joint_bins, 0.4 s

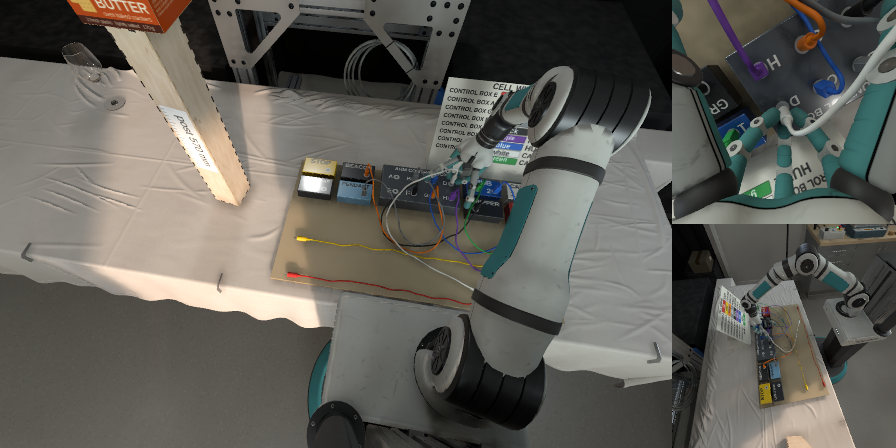R joints 12 53 81 13 58 -28, 633 -73 94, -15 22 -96, 98 16 -12, 84, tips 0 -118 127, 112 -37 129, 11 8 147, -9 14 147, -8 -7 145. Torso joints 662. Base. Camera 7 197 870, 46 8 -88, 17 -99 0

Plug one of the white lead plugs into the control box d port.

128 130 127 128 127 128 111 128 128 128 128 128 128 128 128 128 128 128 128 128 128 128 128 128 128 128
